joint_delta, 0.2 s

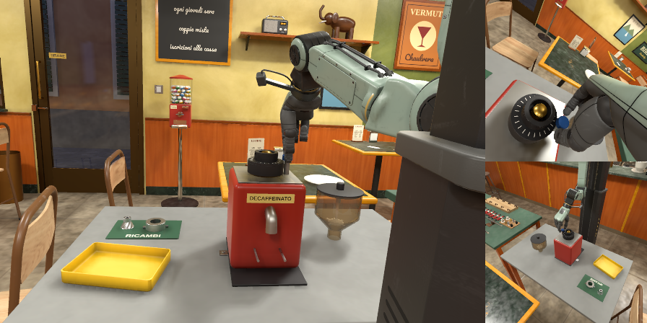R joints -31 -5 119 -16 -81 26, 484 194 274, 0 1 -100, 100 5 0, 17, tips 20 31 149, 21 82 150, 8 52 85, -13 48 77. Torso joints 835. Camera -325 216 418, 97 11 -21, 12 -99 5

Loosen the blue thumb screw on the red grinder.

R447525474392425680496t499504500i500495500m500500505r500500503
